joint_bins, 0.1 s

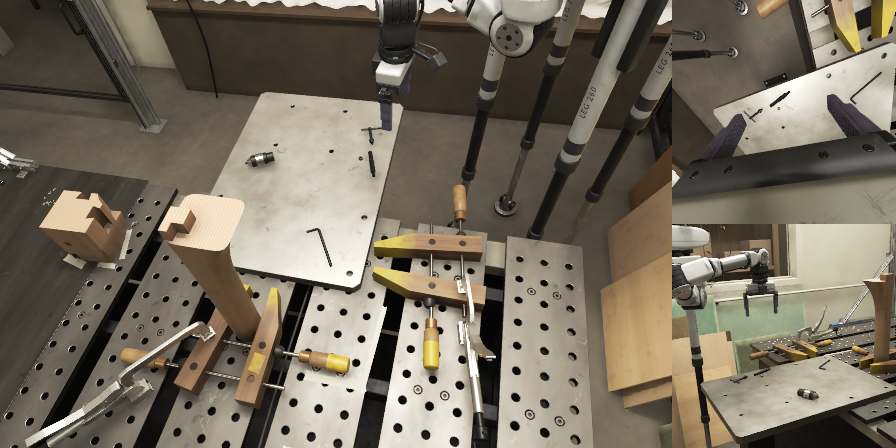R joints 71 105 -66 131 -63 97 -62, 562 -5 239, 0 0 -100, 79 61 0, 110. Torso joints 641. Camera 1007 614 887, -23 -54 -81, -85 51 -9

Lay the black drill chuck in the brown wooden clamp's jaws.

131 127 121 120 122 127 131 255 128
